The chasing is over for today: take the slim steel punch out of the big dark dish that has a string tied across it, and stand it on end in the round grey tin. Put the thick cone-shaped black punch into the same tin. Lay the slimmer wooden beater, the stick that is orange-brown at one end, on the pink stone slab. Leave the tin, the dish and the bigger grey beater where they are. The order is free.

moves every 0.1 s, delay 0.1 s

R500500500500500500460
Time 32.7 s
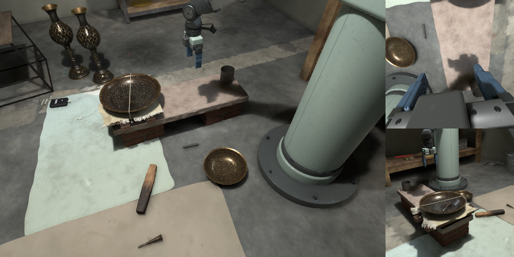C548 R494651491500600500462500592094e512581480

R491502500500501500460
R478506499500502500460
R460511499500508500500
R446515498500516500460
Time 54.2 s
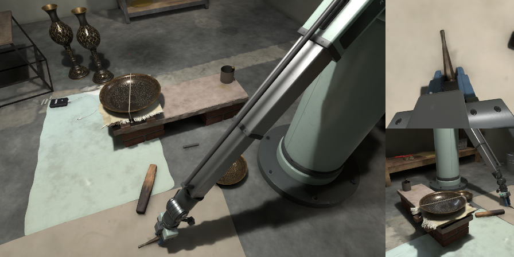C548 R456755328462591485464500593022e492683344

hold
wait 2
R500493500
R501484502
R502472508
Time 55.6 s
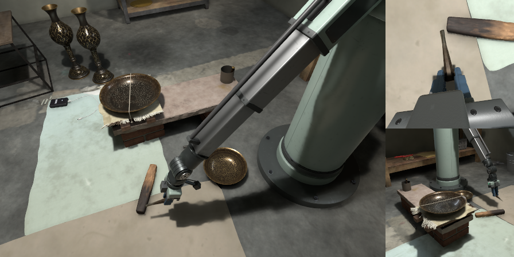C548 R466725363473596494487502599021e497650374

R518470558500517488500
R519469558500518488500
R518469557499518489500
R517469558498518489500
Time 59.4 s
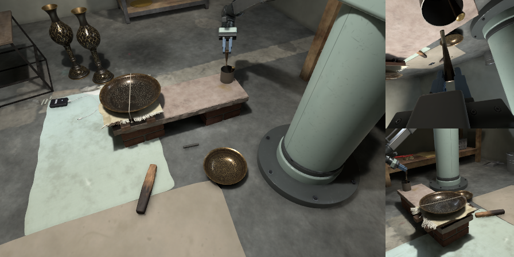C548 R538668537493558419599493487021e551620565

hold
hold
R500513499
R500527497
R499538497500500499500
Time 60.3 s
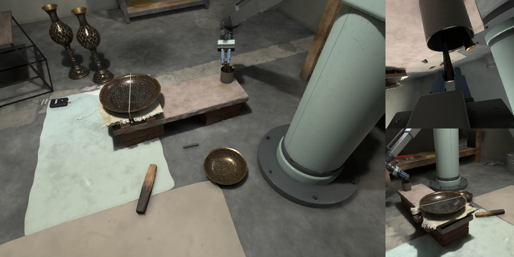C548 R538687536494559419599492487021e550640565

R500513500500500500510
R500506500
R500502500
hold
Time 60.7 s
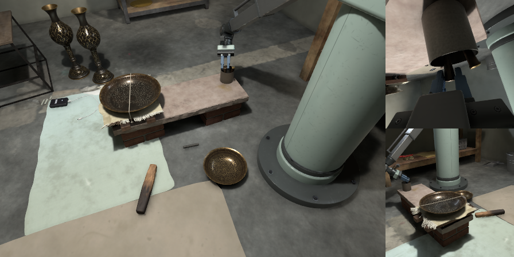C548 R538692536494559419599492487031e550643565

hold
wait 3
R501500501
hold
hold
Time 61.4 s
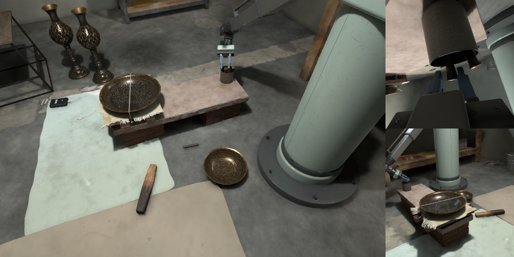C548 R538692536494559419599492487031e550643565

hold
R500489503
R499479504500500500536
R491472493501498500500
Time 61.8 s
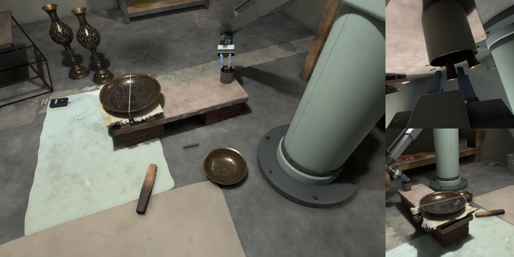C548 R538691537494559419599492487031e550642566

R482473476502495499500
R474481460502493496500
R471493451503492493500
R469499446505492490500
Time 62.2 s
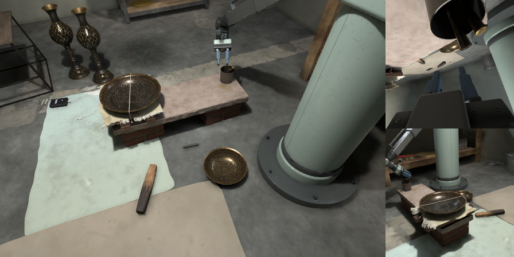C548 R530680526502561421599489494045e536630551

R469500445507493488500
R469501446509493488500
R469501446511493488500
R469501447512493489500
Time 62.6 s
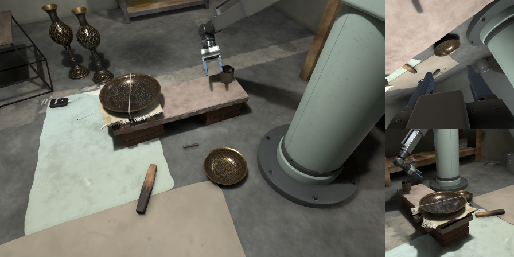C548 R519681505520567428597474502067e521627532

R469501448513494490500
R468501448514494492500
R468502447514493493500
R468505448514493494500
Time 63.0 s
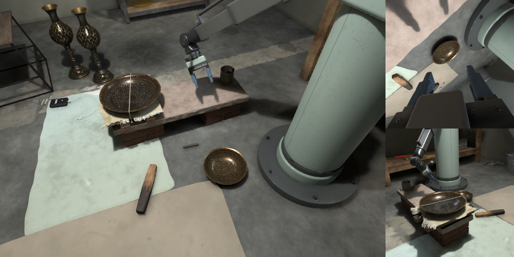C548 R506681483537575445591459505067e501623503

R467507449514494495500
R467509449515495497500
R467512450515495499500
R468514451514495500500
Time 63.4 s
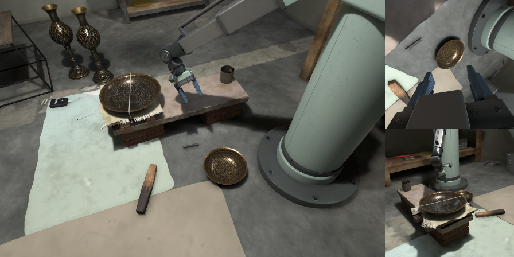C548 R492684460547581466587451504067e483622472

R467517451514495500500
R467519451514496501500
R467521451513497503500
R468523452512497504500
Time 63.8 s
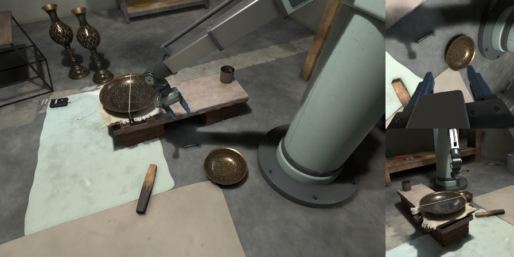C548 R476692437549587491587451499067e467628435

R468525452512498505500
R468526453512498506500
R467526453511499506500
R467526453510499507500
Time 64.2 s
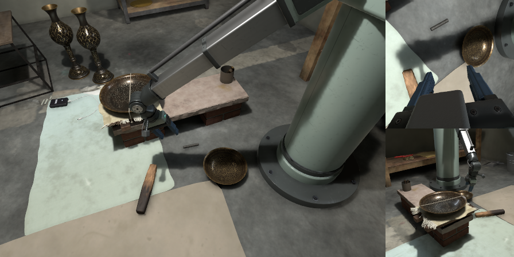C548 R463702416542590509591459494067e457636408

R466527451510500508500
R467527451510500509500
R466527451509500509500
R466527450507500509500
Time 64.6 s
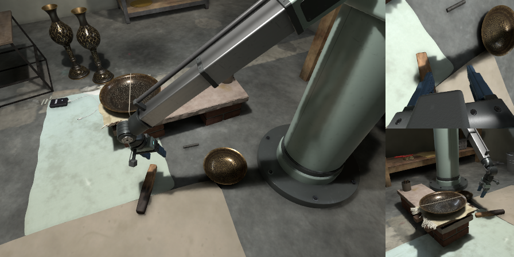C548 R449714395531592523595471489067e449647382

R467528452506500509500
R470531454504499507500
R472534457503498505500
R484532475
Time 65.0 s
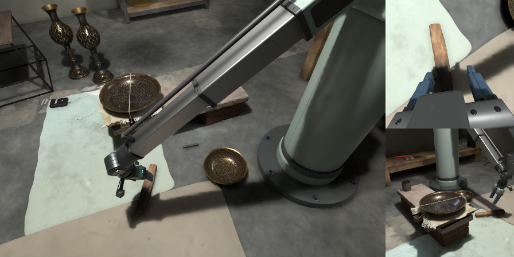C548 R437725377521593530598482487067e443656365

R495529492501500500500
R500518500500500499500
hold
hold
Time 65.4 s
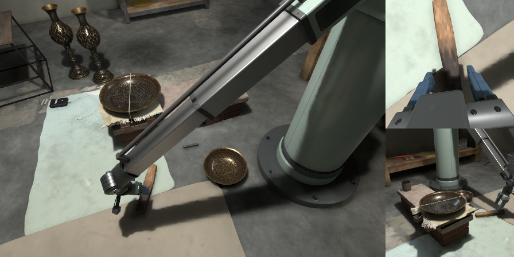C548 R433736371520593532598483488067e439667358

hold
R502509504
R504519508
R506528510
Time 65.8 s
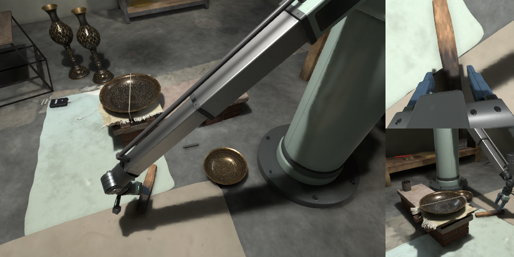C548 R433739372520593532598483488067e440671359

R506529510
R505524508
R504516506
R502511504
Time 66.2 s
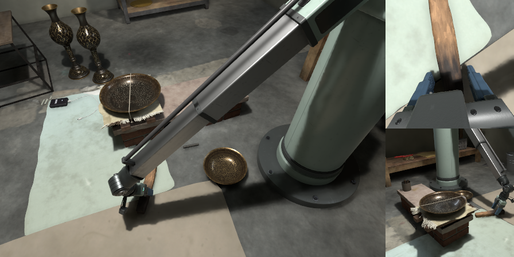C548 R436750375520593532598483488067e442680362

R502509504
hold
hold
R500500500500500500460
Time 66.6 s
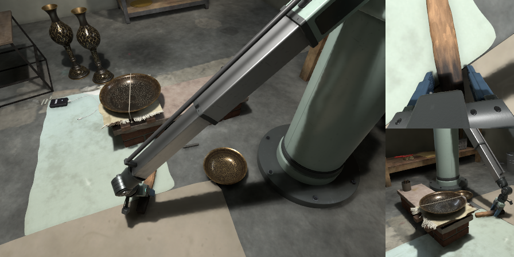C548 R436753377520593532598483488067e442682363

R500500500500500500460
R500500500500500500460
hold
R500500500500500500460
R500500500500500500460
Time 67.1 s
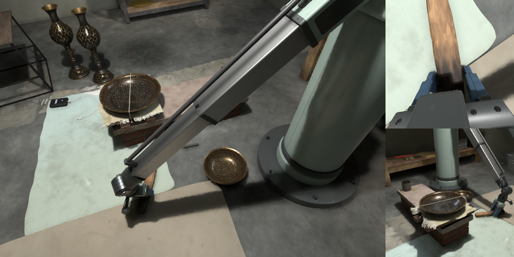C548 R436752377520593532598483488048e442682363

R500500500500500500460
R500500500500500500490
R500500500500500500490
R500500500500500500490
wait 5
R500491500
R501481501
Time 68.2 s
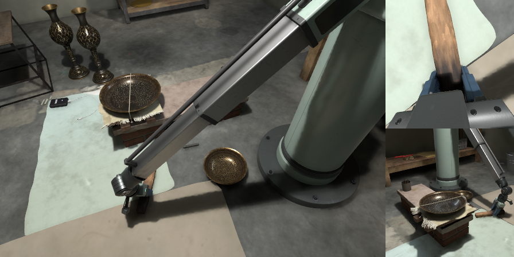C548 R436752377520593532598483488046e442681364

R505467509500501500500
R511459520500503500500
R519459533500506501500
R526463544500510502500
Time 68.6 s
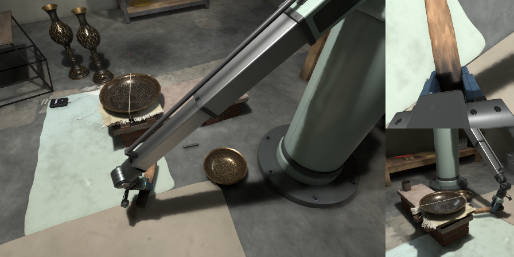C548 R438741381521593531598483486046e445671368

R529467550499514503500
R529470551499517503500
R529470551499518503500
R528471550499518502500
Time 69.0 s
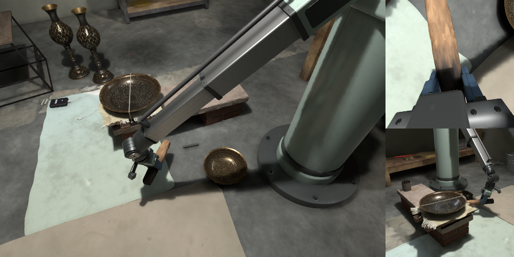C548 R451725404523595524593487465046e458653395

R529471550498519501500
R529471550499519501500
R529470551499519501500
R529469552499519501500
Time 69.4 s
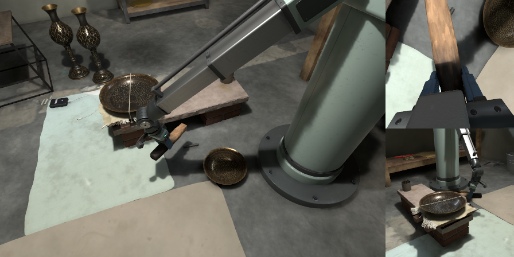C548 R462714422525596515582487444046e466643413

R529470550499519500500
R529471551500519499500
R527474552500518499500
R526476553500518498500
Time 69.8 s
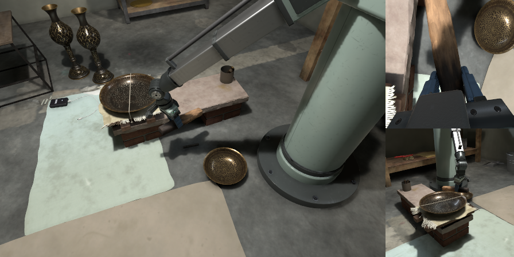C548 R476700447528596504560486421046e480628444

R524479555500518498500
R521483558500519497500
R519487562500519497500
R515493563500518497500
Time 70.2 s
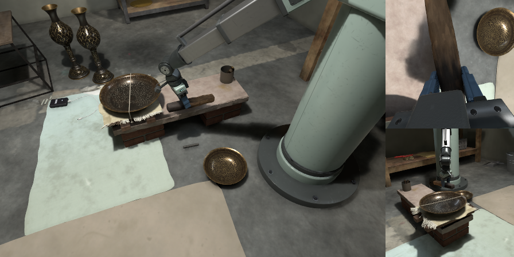C548 R485692471530595495535484408046e487622470

R511499563500518496500
R506505563500518495500
R503510565501517495500
R501515562501514496500
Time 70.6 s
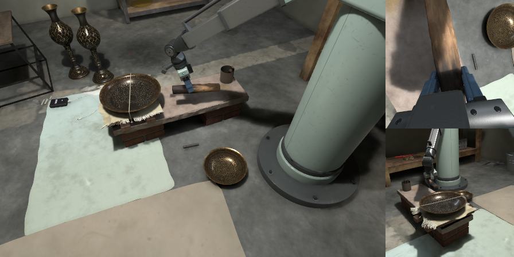C548 R489693498533593486508482402046e488625499

R500523557500511497500
R499531549500507498500
R499532529
R500528512501500499500
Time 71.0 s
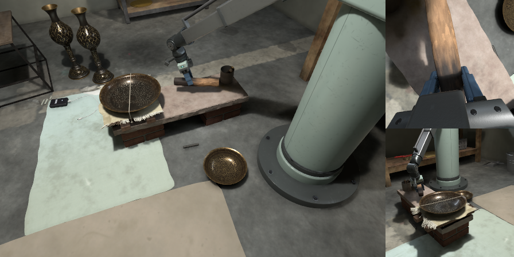C548 R489703521534592481493482402046e486637520

R500521503
R500515500500500500521
R500508499
hold
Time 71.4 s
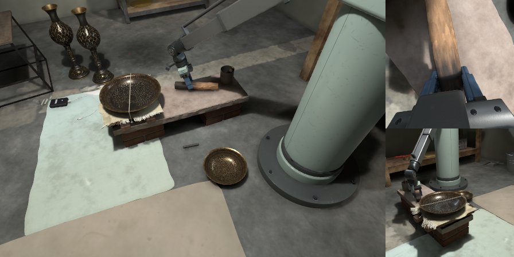C548 R490712522534592482493483402046e486644520

hold
hold
hold
hold
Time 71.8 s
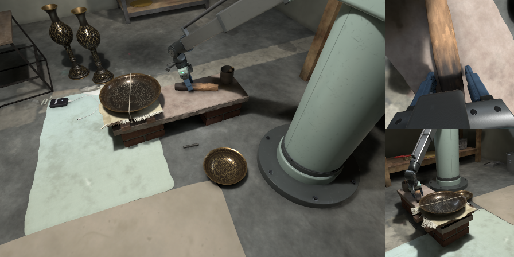C548 R489712522534592482494483402067e486644520

hold
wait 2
R496490502
R494479505500499500460
R501471509498496500460
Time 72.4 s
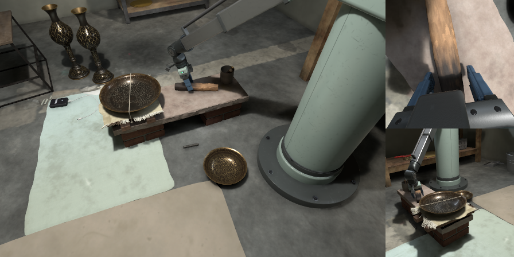C548 R488709523534592482494483402067e484640521

R511467513497491501460
R518473513494482503463
R520484509491474505500
R520491508490470505500
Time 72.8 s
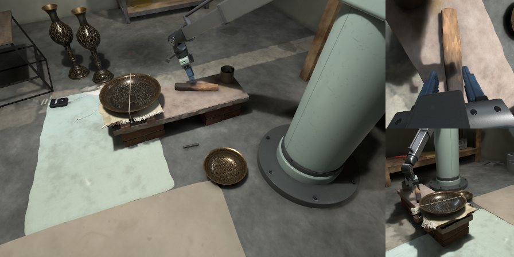C548 R493698527535592482513476404040e490630525

R519493507490470505500
R519494507490470505500
R518495506490470505500
R519495507490469504500
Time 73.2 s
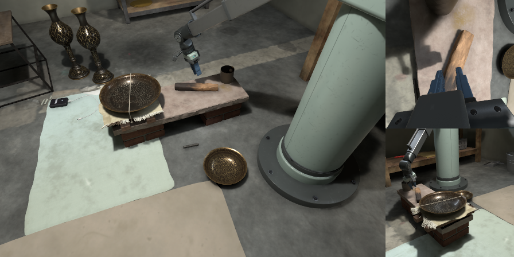C548 R501695530535592484554466423025e497627526

R519495507490469504500
R519495506489470504500
R519495506489471504500
R519495507489470504500
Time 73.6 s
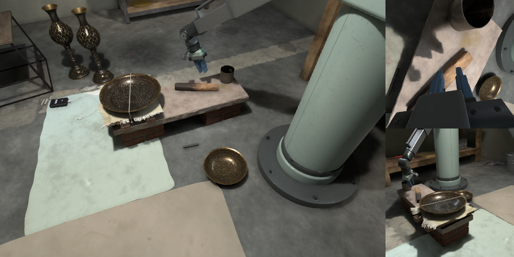C548 R509693533536592485583461460025e504625528

R519495507490470504500
R519495506490470504500
R519494506489470504500
R519494506489469503500
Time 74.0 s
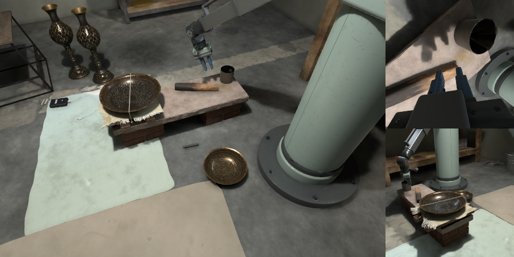C548 R517690536537592487593464505025e512623529

R518495506489470503500
R518495506489470503500
R519495507489470503500
R520495507489470503500
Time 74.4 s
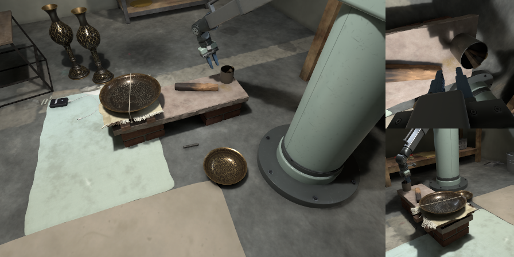C548 R525688539538592489582472550025e518620530

R519495507489469503500
R519495506489470503500
R519495506489470502500
R519495506489470502500
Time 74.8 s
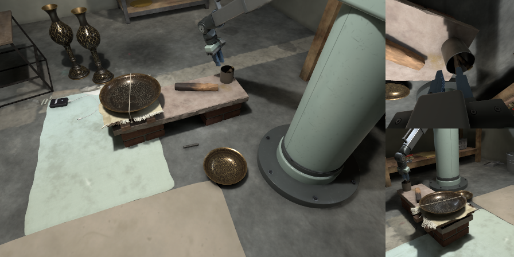C548 R532686541538592490558485580025e524619531

R519496506489470502500
R521497507488470502500
R522499507489471502500
R523506505491476502500
